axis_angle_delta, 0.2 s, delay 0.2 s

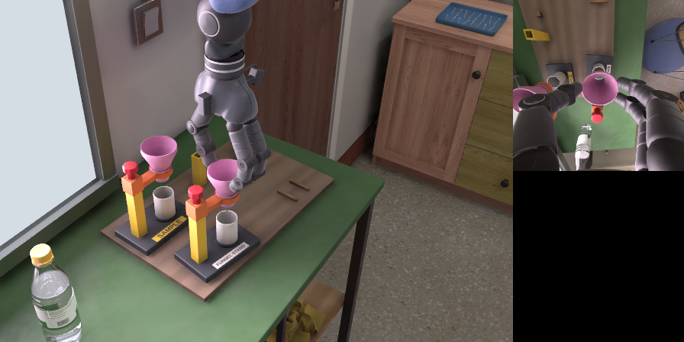R 603 -433 193, 1 2 -100, -73 68 1, 56, tips 0 -39 176, 15 40 178, -15 39 178. Base. Camera 552 358 804, 0 -79 -62, -100 -1 2

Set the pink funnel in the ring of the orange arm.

position: 0.1 0.0 0.0; rotation: -0.66 -0.75 0.02 0.3; gripper: 6.7; thumb: 0.0 -0.7 0.0; index: 0.0 0.7 0.0; middle: 0.0 0.7 0.0
base: 0.0 0.0 0.0
